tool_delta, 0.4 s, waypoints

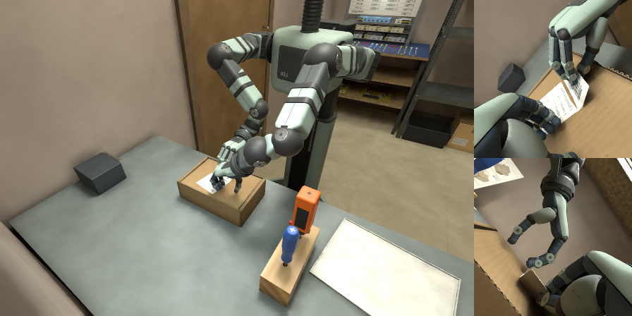R -42 499 594, -39 74 -55, -37 -67 -64, 0, tips 12 36 104, 15 44 105, 3 44 104, -11 40 101. L -32 494 507, 1 100 3, 86 1 -51, 36, tips 12 -15 104, 18 -63 105, 4 -64 106, -11 -64 102. Base. Camera 1391, -1 61 79, 100 2 0

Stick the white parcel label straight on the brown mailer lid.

R500500500500500500500t502517492i502486493m500498499r501497499 L500523510500500500499t500500500i500500500m500499500r500501500 B500500500
